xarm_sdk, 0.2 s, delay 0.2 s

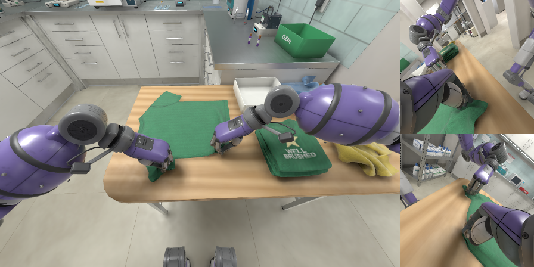R 423 -80 815, 0 3 -100, -4 100 3, 0, tips 15 51 119, 21 54 125, 4 57 125, -12 51 122. L 360 118 815, 0 -3 -100, -3 100 -3, 0, tips 12 -58 118, 20 -48 125, 2 -48 125, -13 -47 122. Base. Head 0 52. Camera 187 0 1205, 62 0 -78, 0 -100 0
right.set_servo_cartesian([423.1, -80.2, 815.1, 178.3, 0.2, -177.8])
right.set_gripper_position(0)
right.move_thumb(15.3, 51.0, 119.4)
right.move_index(21.1, 53.9, 124.7)
right.move_middle(3.7, 57.3, 125.1)
right.move_ring(-12.1, 51.3, 121.7)
left.set_servo_cartesian([359.5, 117.6, 815.4, -178.2, 0.0, -178.1])
left.set_gripper_position(0)
left.move_thumb(11.9, -58.1, 117.9)
left.move_index(20.0, -48.2, 124.6)
left.move_middle(2.0, -47.9, 125.0)
left.move_ring(-12.6, -46.9, 121.8)
base.move(0.0, 0.0, 0.0)
head.move(-0.1, 51.7)

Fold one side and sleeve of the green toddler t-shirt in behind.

right.set_servo_cartesian([423.2, -80.1, 813.9, 178.4, 0.1, -177.7])
right.move_thumb(19.5, 72.8, 106.5)
right.move_index(19.6, 34.9, 115.2)
right.move_middle(4.8, 46.2, 120.0)
right.move_ring(-12.1, 50.7, 121.7)
left.set_servo_cartesian([360.0, 118.9, 819.2, -178.8, 0.0, -178.1])
left.set_gripper_position(12)
left.move_thumb(15.2, -38.1, 124.7)
left.move_index(20.6, -55.4, 126.0)
left.move_middle(3.3, -55.7, 125.9)
left.move_ring(-13.1, -54.6, 121.7)
base.move(0.0, 0.2, 0.0)
